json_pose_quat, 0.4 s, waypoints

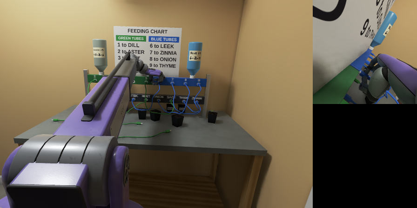R 849 188 226, 36 -19 -91, 44 -83 34, 0, tips 17 37 105, 19 58 103, 7 31 72, -8 29 66, -18 28 63. Base. Camera -113 -226 402, 88 39 -28, 42 -91 3
{"arm": {"position": [0.849, 0.188, 0.226], "rotation": [0.141, 0.944, 0.255, 0.153], "gripper": 0.000, "thumb": [0.017, 0.037, 0.105], "index": [0.019, 0.058, 0.103], "middle": [0.007, 0.031, 0.072], "ring": [-0.008, 0.029, 0.066], "little": [-0.018, 0.028, 0.063]}, "base": [0.000, 0.000, 0.000]}

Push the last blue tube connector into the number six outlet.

{"arm": {"position": [0.858, 0.195, 0.225], "rotation": [0.141, 0.945, 0.252, 0.156], "thumb": [0.021, 0.056, 0.090], "index": [0.024, 0.040, 0.089], "middle": [0.007, 0.031, 0.073], "ring": [-0.008, 0.028, 0.065], "little": [-0.015, 0.029, 0.063]}}
